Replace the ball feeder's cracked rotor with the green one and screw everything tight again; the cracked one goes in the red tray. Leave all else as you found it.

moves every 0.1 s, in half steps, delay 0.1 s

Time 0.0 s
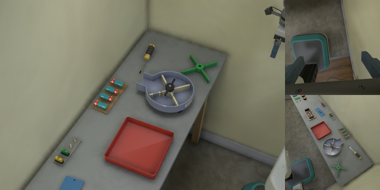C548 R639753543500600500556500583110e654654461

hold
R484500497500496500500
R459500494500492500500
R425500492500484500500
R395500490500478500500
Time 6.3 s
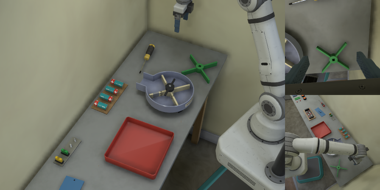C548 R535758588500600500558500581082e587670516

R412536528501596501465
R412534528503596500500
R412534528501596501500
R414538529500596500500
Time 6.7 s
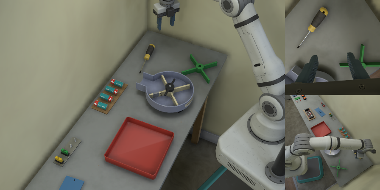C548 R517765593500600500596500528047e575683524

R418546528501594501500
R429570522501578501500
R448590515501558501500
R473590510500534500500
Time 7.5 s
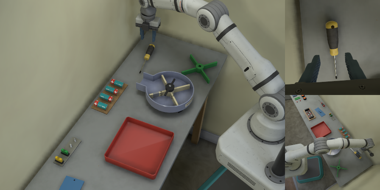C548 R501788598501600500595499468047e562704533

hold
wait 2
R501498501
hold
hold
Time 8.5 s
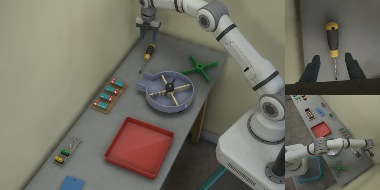C548 R503791601500600500595500468047e562706535

R518580541
R514580531
R507570518
R503556506
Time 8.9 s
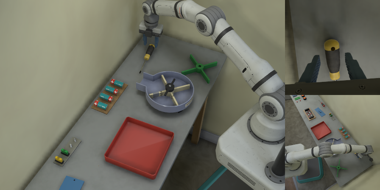C548 R505807607500600500595500467047e561716540

R501546501
R501528501
hold
hold
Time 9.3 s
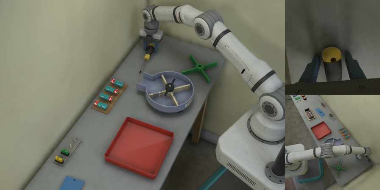C548 R505814608500600500595500467047e561720541

R501498499
hold
R500498500500500500460
R500498500500500500460
R500500500500500500460
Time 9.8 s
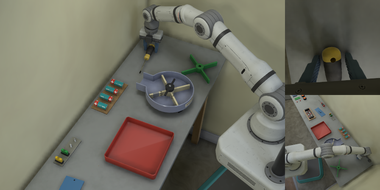C548 R505813608500600501595500467041e561720541

R501500499500500500463
hold
hold
R500500500
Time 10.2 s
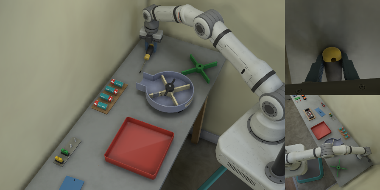C548 R505813607500600500594500467033e561720541

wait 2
R499474499511500497500
R499442496524500493500
R497402489540500486500
R494384480551500480500
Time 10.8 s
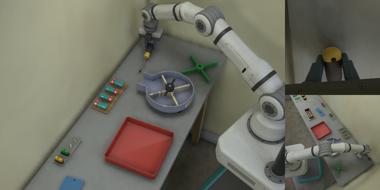C548 R505804607505599515594501467033e560709535

R490384470561500476500
R487394459565502475500
R483404446568502475500
R479408433572502474500
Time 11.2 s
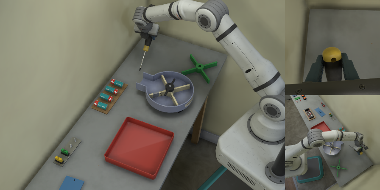C548 R503782599520581555594500466033e557692517

R471414414581504471500
R464422398588504467500
R457446391588506467500
R458476395579506469500
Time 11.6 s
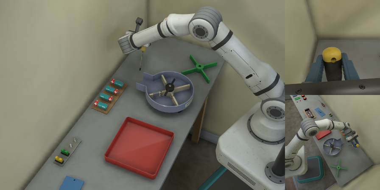C548 R497767580534532588593500464033e546693499

R471512425555504479500
R485534459528502489500
R497530489510502496500
hold
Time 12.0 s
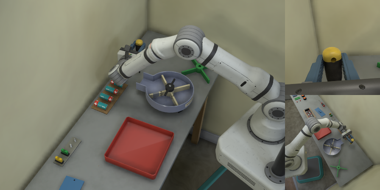C548 R492770570538504592593501462033e536705495

hold
hold
R499514496491502503500
R496518487487502504500
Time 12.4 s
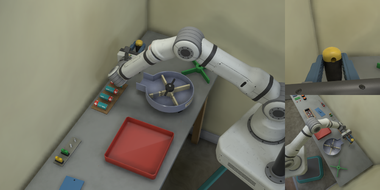C548 R492770569538505592592501462033e536705494

R493520482482500507500
R493522479476500507500
R493524479469500508500
R494526480465502510500
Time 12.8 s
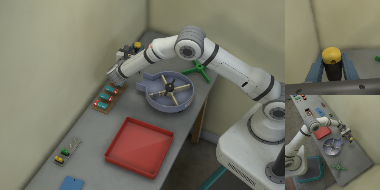C548 R490771565537518591593502462033e538701492

R496528484459502513500
R497530489455502514500
R501530496450502515500
R503530500448500518500
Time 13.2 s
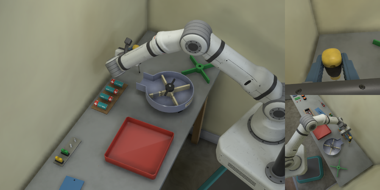C548 R489772562533545583592502462032e543694492

R503530500443500520500
R501530499442500521500
R500530500445500521500
R500530500448500521500
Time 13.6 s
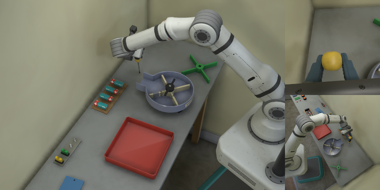C548 R489774562525575562592501462032e550686496

R499528499449500520500
R499528499450500518500
R500528500453500518500
R500528500457500517500
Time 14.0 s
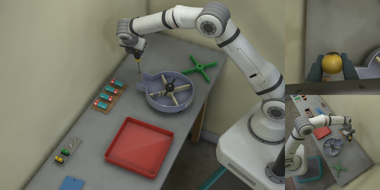C548 R489775561514592536592501462032e556683501

R500528500462500515500
R499528499467500513500
R499528501477500508500
hold
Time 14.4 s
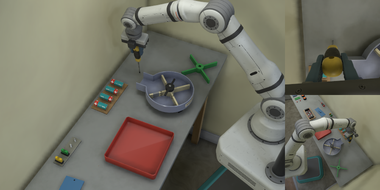C548 R489775560507598519592501462032e558683506

hold
hold
R500498500492502503500
R499466499487502504500
R499416499484502507500
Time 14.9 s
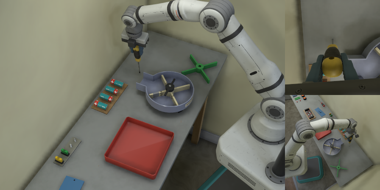C548 R489774560506599515592500461031e560682506

R503376494486504508500
R510362487484506507500
R521372476486506506500
R551406452490506504500
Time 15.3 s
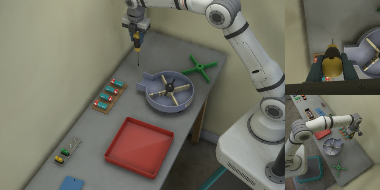C548 R490751559501600504591500458031e567676505

R585444427494506503500
R605476410496506501500
R609492409497506500500
R608502410499508499500
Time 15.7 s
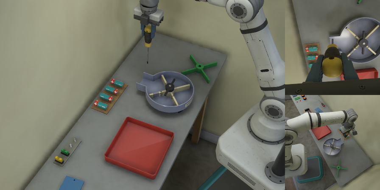C548 R507740544499600500589501455031e585660492

R601502414499508499500
R582500430
R558500451500504500500
R531502475
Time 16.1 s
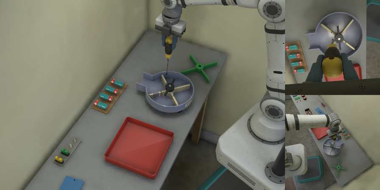C548 R525740529499600500587501451031e601653480

hold
hold
hold
hold
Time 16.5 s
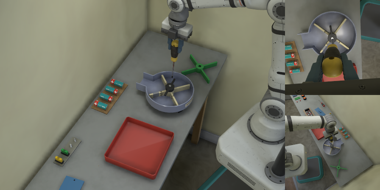C548 R528741527499600500587501450031e603653479

hold
hold
R497500500
hold
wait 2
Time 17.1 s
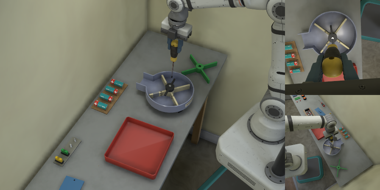C548 R527741527499600500587501450031e602653479

R503504497500526500500
R506506494500556500500
R510510490500588500500
R511510489500608500500
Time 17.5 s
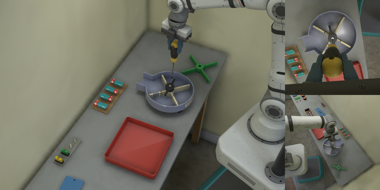C548 R528742526499600500571501430031e603653479

R511514486500620500500
R510512487500618500500
R509510489500598500500
R507506493499570499500
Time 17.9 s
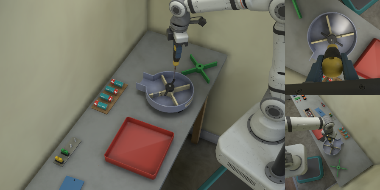C548 R530744524500600500499500400031e604652478

R504504496499538499500
hold
hold
hold
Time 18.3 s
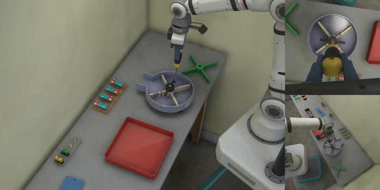C548 R531745523500600499476499403031e604652478

R487506504501500501500
R476514507
R475518506
R482516504
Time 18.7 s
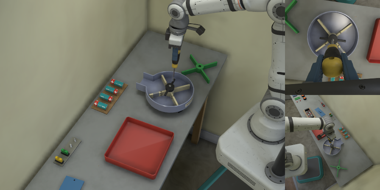C548 R527748524500600500476500403031e601653480

R493516501
R499514501
R500514500
R500510500
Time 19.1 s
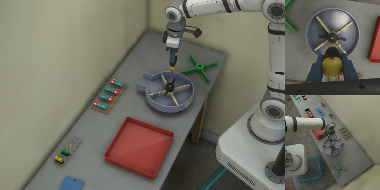C548 R526751524500600500476500403031e599654481

R500508500
R500506500
R500508500
R500510500500492500500
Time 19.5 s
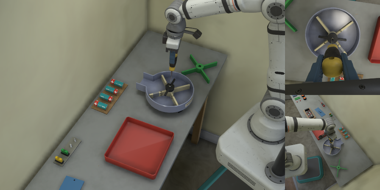C548 R526751524500600500476500403031e599654481

R501510501500452500500
R500510503500406500500
R500510506501380499500
R499510504501374499500
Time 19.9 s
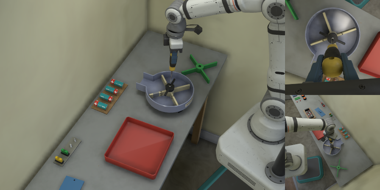C548 R526751524500600500528500404031e599654481

R497508506501372499500
R497508506501372499500
R496508504501372499500
R497508503501372499500
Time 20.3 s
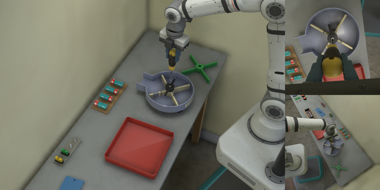C548 R526752525500600500592500460031e598654481

R496506501501372499500
R496506501501372499500
R494506500500372500500
R496506499500370500500
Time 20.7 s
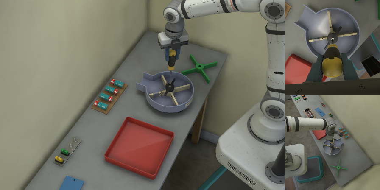C548 R525752525500600500589500545031e597654482

R497506497500370500500
R497506497500372500500
R499506496500374500500
R499506496500372500500
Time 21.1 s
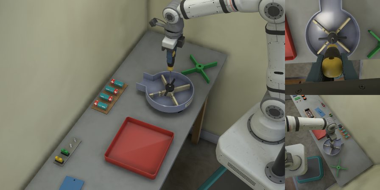C548 R524752524500600500521500598031e597654482

R500504497500372500500
R500504497500372500500
R503504497500372500500
R503504497500372500500
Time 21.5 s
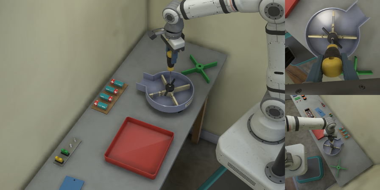C548 R525752524500600500438500578031e598654481

R504504499500372500500
R504504499500372500500
R504504499500372500500
R503504500500380500500
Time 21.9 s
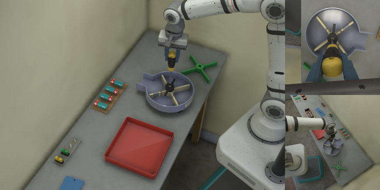C548 R525752523500600500400500502031e598654481

R503504500500420500500
R501504501
hold
hold
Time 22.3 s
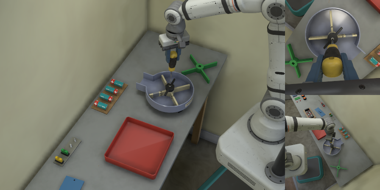C548 R526752523500600500405500468031e599654481

R500498500
R500492500500508500500
R499490499500550500500
R497494500500596500500
R496498501501622501500
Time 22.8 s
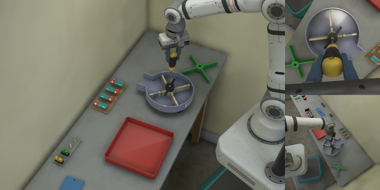C548 R526750523500600500401500489031e599654480

R496500501501626501500
R497500500500628500500
R499500501500628500500
R499500504500628500500
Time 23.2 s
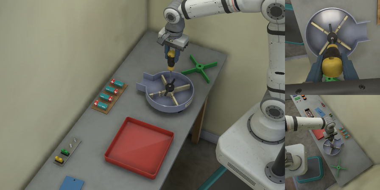C548 R525750523500600500428500570031e598654481

R499498504501628501500
R499498504501628501500
R499500504500628500500
R501500504499630501500
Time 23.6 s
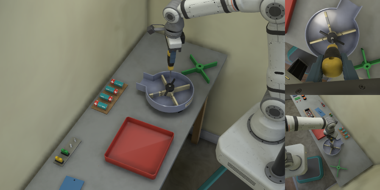C548 R524750524500600501509499600031e598654481

R501500504500630503500
R503498503501628501500
R504498501500628500500
R504498501500628500500
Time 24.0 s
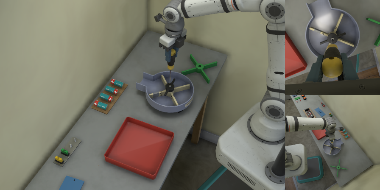C548 R525750525500600500583500555031e598654481

R504500501501630501500
R504500499501628501500
R504500499500628500500
R504498499499628501500
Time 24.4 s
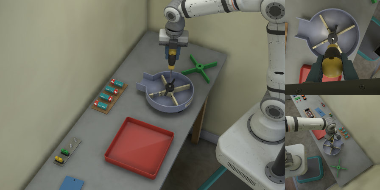C548 R526750525500600501595500469031e599654481

R504498499501630501500
R504500496501630501500
R503500494500620500500
R500506497500578500500
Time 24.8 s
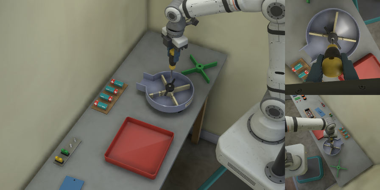C548 R526751524500600500535501406031e599654481

R500510500500524500500
R499508501500456500500
R500504503500406500500
R499502504501378499500
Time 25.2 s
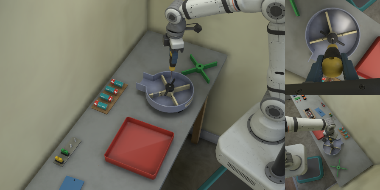C548 R526752525500600500533500405031e599654481

R497502503500370500500
R497502503500370497500
R496502501500370497500
R496502501501370499500
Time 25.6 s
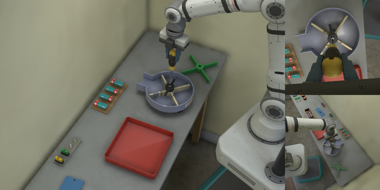C548 R526751525500600500594500465031e598654481

R497502500500370500500
R497502500500370500500
R496502499500370500500
R496502499501370499500
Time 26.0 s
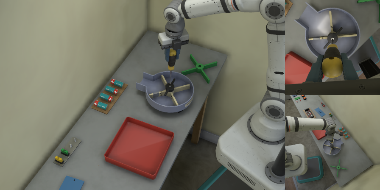C548 R525751525500600500586500552031e598654482

R497502497501370499500
R497502497500370500500
R500502497500370500500
R500502497500370500500
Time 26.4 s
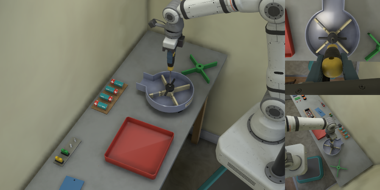C548 R524751524500600500513500599031e598654481

R501502496500370500500
R501502496500370500500
R503502497500370500500
R503502497500370500500
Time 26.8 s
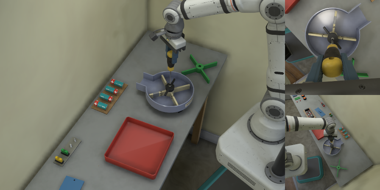C548 R525751524500600500431500572031e598654481

R504502499500370500500
R504502499500370500500
R504502501500378500500
R503502500500420500500
